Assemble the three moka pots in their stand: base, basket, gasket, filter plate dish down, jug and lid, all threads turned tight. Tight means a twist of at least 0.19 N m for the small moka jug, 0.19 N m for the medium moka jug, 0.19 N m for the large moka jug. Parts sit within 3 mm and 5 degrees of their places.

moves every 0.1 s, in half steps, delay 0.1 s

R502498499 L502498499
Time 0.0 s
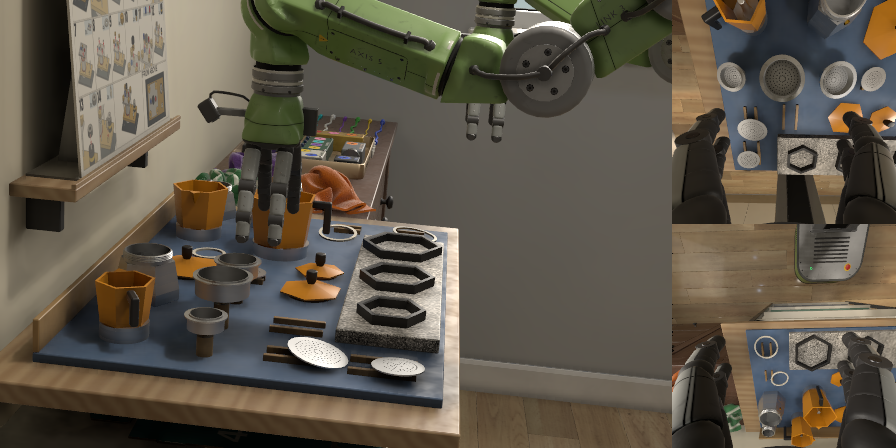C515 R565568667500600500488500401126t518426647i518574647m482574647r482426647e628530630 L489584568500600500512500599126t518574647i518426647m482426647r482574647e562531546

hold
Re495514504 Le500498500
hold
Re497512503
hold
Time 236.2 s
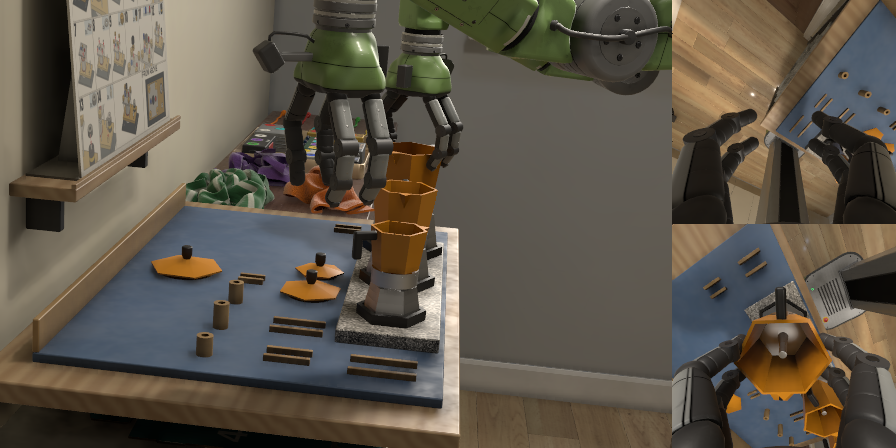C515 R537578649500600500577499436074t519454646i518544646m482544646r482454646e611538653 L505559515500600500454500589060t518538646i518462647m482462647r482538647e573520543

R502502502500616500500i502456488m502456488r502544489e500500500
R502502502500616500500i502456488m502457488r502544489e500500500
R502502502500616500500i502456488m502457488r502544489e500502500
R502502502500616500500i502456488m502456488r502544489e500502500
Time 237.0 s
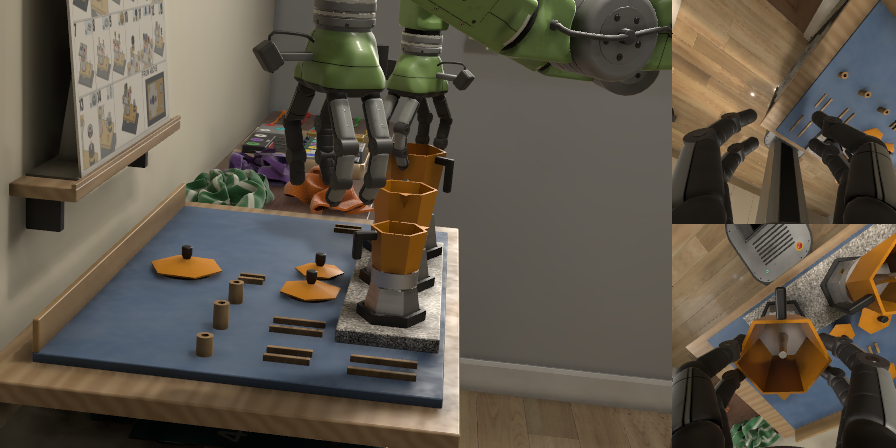C515 R537578649499600500430499429074t519454646i518544646m482544646r482454646e611538653 L505559515500600500454500589060t518538646i518462647m482462647r482538647e573520543

R502502504500616500500i502456488m502456488r502544489e498502500
R502502502500616500500i502456488m502456488r502544489e498500500
R504502504500616500500i502456488m502456488r502544489
R504502504500616500500i502456488m502457488r502544489
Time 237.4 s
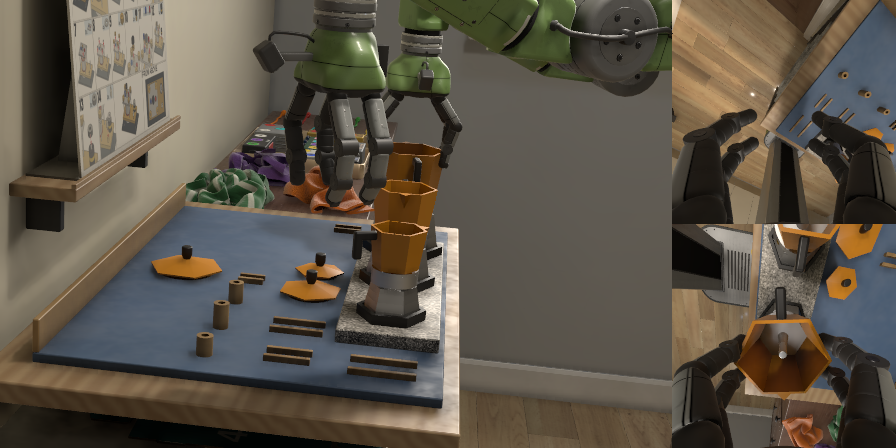C515 R537578649499600500400499503074t519454646i518544646m482544646r482454646e611538653 L505559515500600500454500589060t518538646i518462647m482462647r482538647e573520543

R504502502500614500500i502456488m502457488r502544489
R504502502500606500500i502456488m502456488r502544489
R504502502498570500500i502456488m502456488r503544489
Ri502456488m502457488r503544489
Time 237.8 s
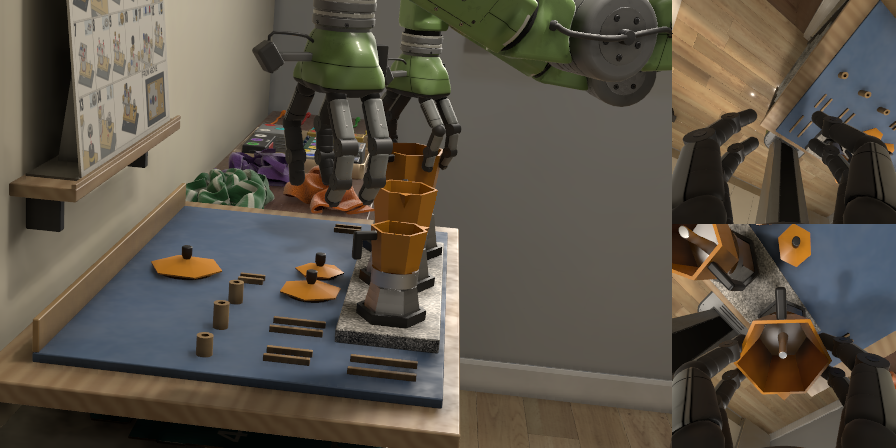C515 R537578649500600501433499575074t519454646i518544646m482544646r482454646e610542653 L505559515500600500454500589060t518538646i518462647m482462647r482538647e573520543

R502502502500504500500i503456488m503456488r503544489
Ri503456488m503456488r503544489
Rt499522497i502466493m502466493r502534494
Rt500508500i501488499m501488499r501512500
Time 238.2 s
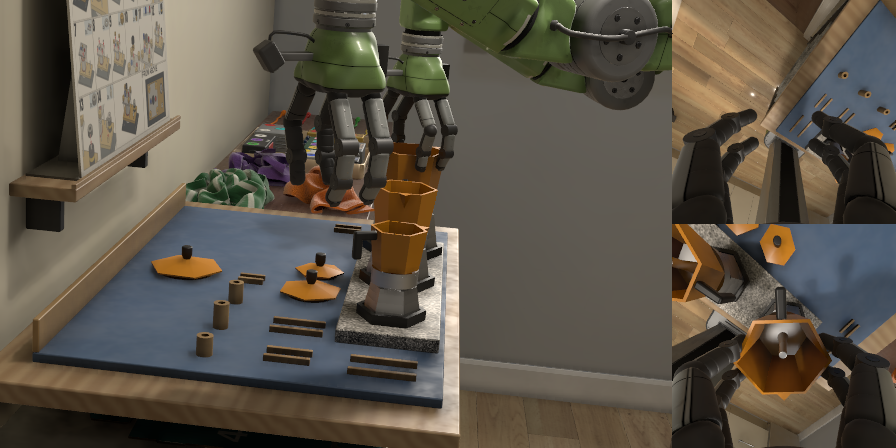C515 R537578650500600501444499583074t519454646i518544646m482544646r482454646e609543653 L505559515500600500454500589060t518538646i518462647m482462647r482538647e573520543

R502500502t500499500i500501500m500501500r500499500
Rt500499500i500501500m500501500r500499500
R502498502t500499500i500501500m500501500r500499500
R502494502t500498500i500501500m500501500r500499500
R502492502t500495500i500506500m500507500r500495500
R504480500t499491500i500511500m500512500r500490500
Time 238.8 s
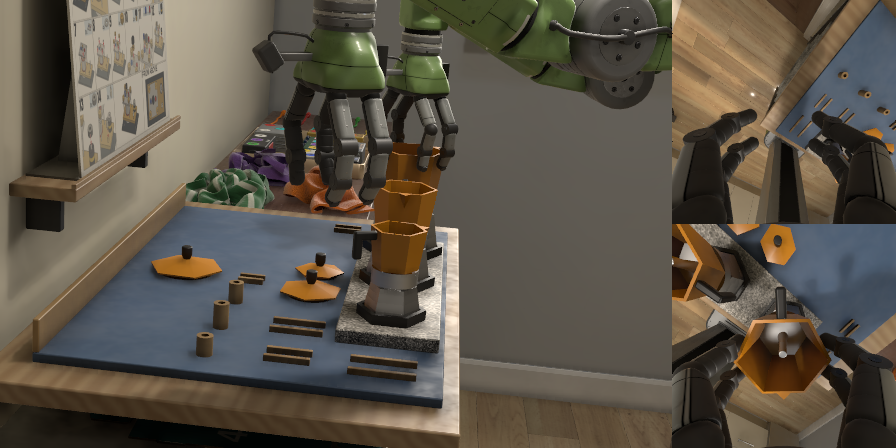C515 R537578650500600500443499582081t519450646i518547646m482547646r482450646e609543653 L505559515500600500454500589060t518538646i518462647m482462647r482538647e573520543

R504472498500498498500t499493500i500509500m500509500
R504472498500492498500t499498500i500505500m500504500r500497500
R502478500500478500500t500501500i500501500r500501500
R502488502498442500500
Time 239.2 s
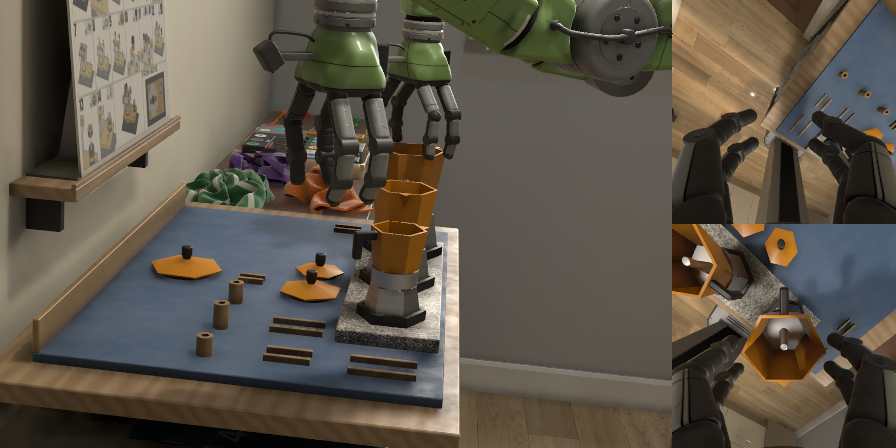C515 R537573649500600501440500580097t518443646i518556646m482556647r482442647e609538653 L505559515500600500454500589060t518538646i518462647m482462647r482538647e573520543

R502494502498404500500
R502500502500384500500
R502500500500380500500
R502500500500380500500
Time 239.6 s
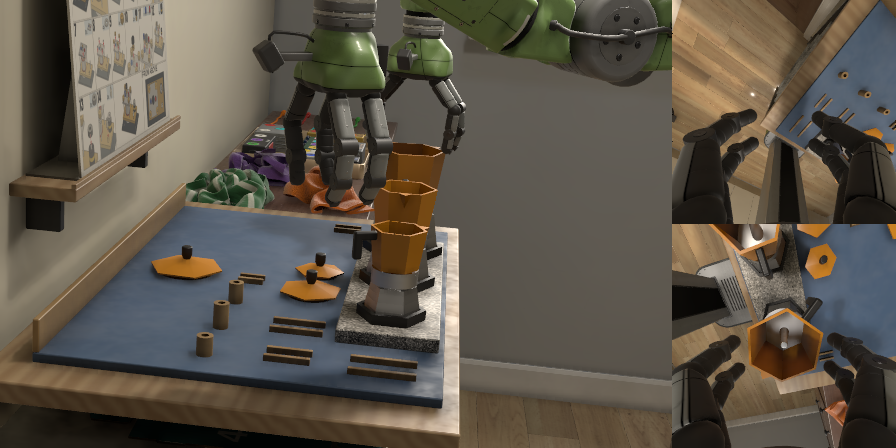C515 R537572649500600500403500524096t519444646i518556646m482556647r482444647e610535653 L505559515500600500454500589060t518538646i518462647m482462647r482538647e573520543

R502498502500382500500e502490500
R502498502500380500500e500498500
R502500502500380500500e498504500
R502500500498380500500e500502500
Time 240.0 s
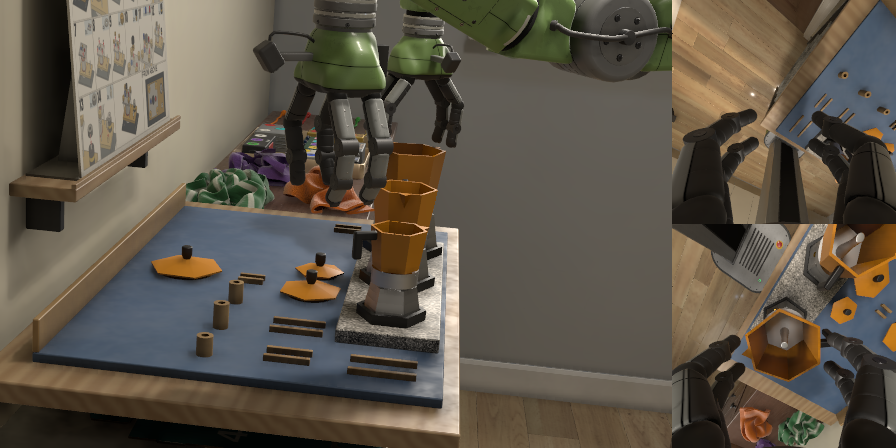C515 R537572649500600500419500442096t519444646i518556646m482556647r482444647e611532653 L505559515500600500454500589060t518538646i518462647m482462647r482538647e573520543

R502500500498380500500e500500500
R502498502500380500500e498500500
R502500502500382500500e498500500
R502498500500380500500e500498500
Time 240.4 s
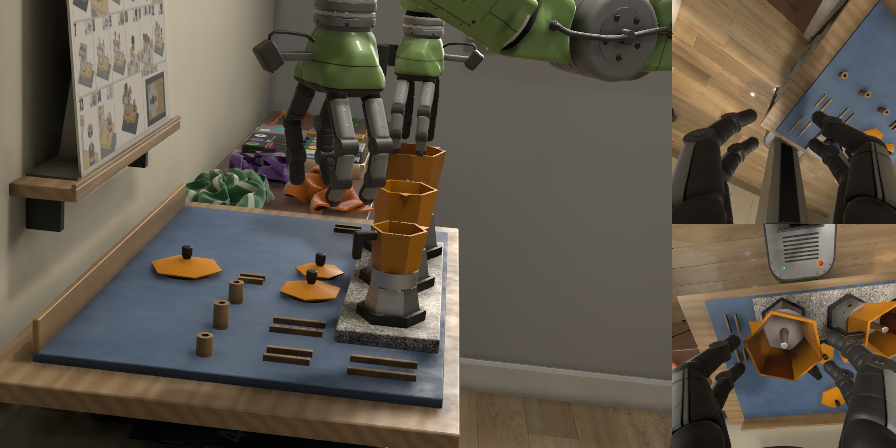C515 R537572649500600500491500400096t519444646i518556646m482556647r482444647e611532653 L505559515500600500454500589060t518538646i518462647m482462647r482538647e573520543

R502498500500380500500e500500500
R502500502500380500500e500502500
R502500502500380500500e500500500
R502500502500378500500e500500500
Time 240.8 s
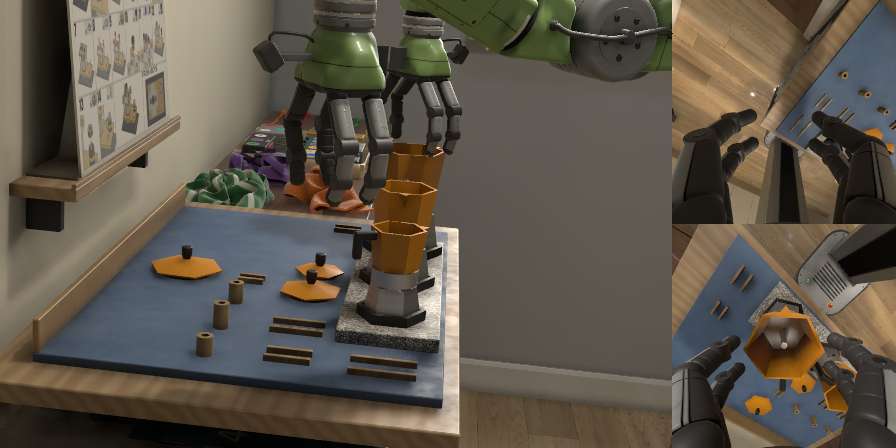C515 R537572649500600500569500428096t519444646i518556646m482556647r482444647e610532653 L505559515500600500454500589060t518538646i518462647m482462647r482538647e573520543

R504500500500380500500e500502500
R504498500500380500500e500502500
R502498500498380500500e500500500
R502498502498380500500e500498500
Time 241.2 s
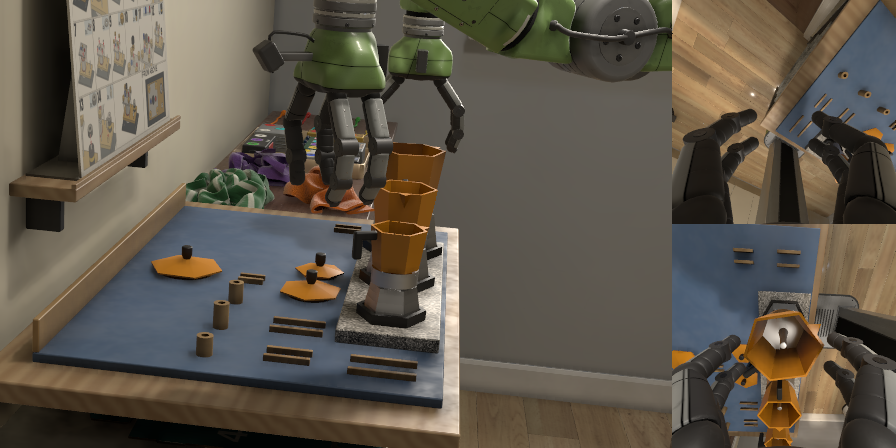C515 R537572649500600500600499506096t519444646i518556646m482556647r482444647e610532653 L505559515500600500454500589060t518538646i518462647m482462647r482538647e573520543

R502500502500380500500e500500500
R502500502500380502500e500502500
R502500502500380500500e500502500
R502498502500380500500e500498500
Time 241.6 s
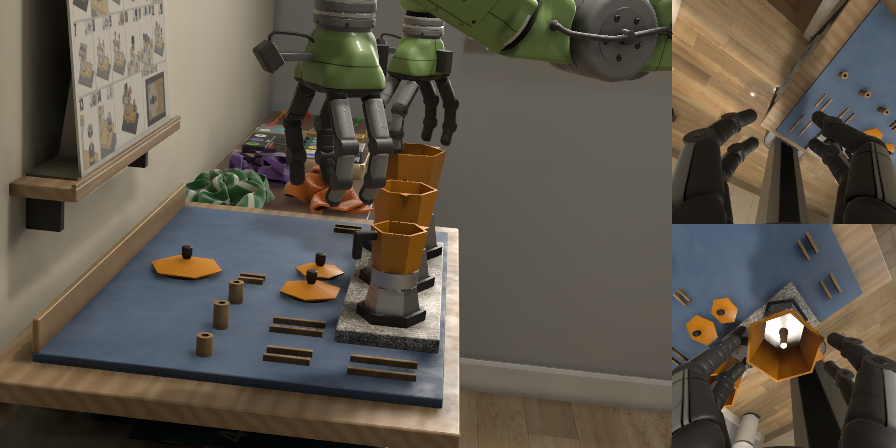C515 R537572649500600500560500580096t519444646i518556646m482556647r482444647e611532653 L505559515500600500454500589060t518538646i518462647m482462647r482538647e573520543

R502498500498380500500e500496500
R502500500498380500500e502496500
R502500502500388500500
R502500502500428500500
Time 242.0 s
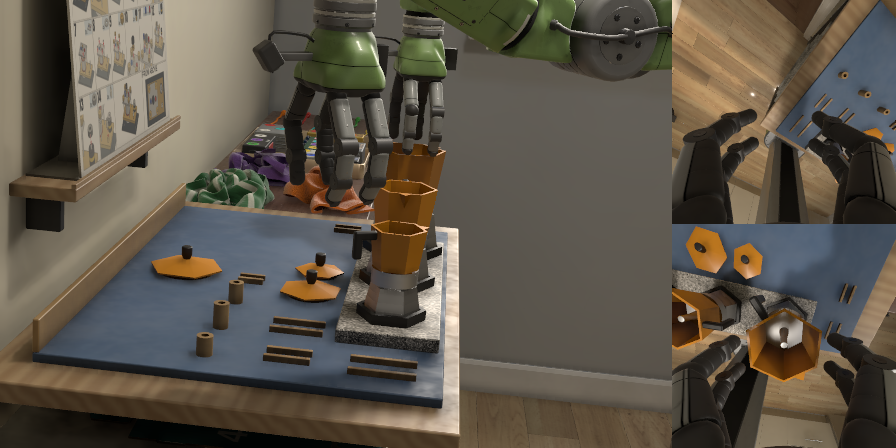C515 R537572649500600500479500598096t519444646i518556646m482556647r482444647e611532653 L505559515500600500454500589060t518538646i518462647m482462647r482538647e573520543

R502498502500472500500
hold
hold
R502512500t500503500i500497500m500497500r500503500
